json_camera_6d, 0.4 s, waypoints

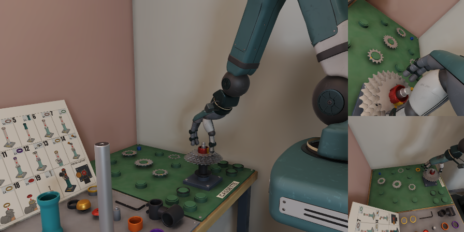R 91 92 910, -1 98 22, -55 -19 82, 71, tips 15 4 125, 21 90 126, 4 90 125. Base. Camera 405, -1 -98 -20
{"arm": {"position": [0.091, 0.092, 0.910], "rotation": [-0.836, 0.110, -0.537, -0.548, -0.186, 0.815], "gripper": 0.071, "thumb": [0.015, 0.004, 0.125], "index": [0.021, 0.090, 0.126], "middle": [0.004, 0.090, 0.125]}, "base": [0.000, 0.000, 0.000]}

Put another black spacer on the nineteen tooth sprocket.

{"arm": {"position": [0.057, 0.066, 0.858], "rotation": [-0.751, 0.134, -0.647, -0.660, -0.170, 0.732], "gripper": 0.051, "thumb": [0.015, 0.013, 0.125], "index": [0.021, 0.082, 0.126], "middle": [0.004, 0.079, 0.125]}, "base": [0.000, 0.000, 0.000]}
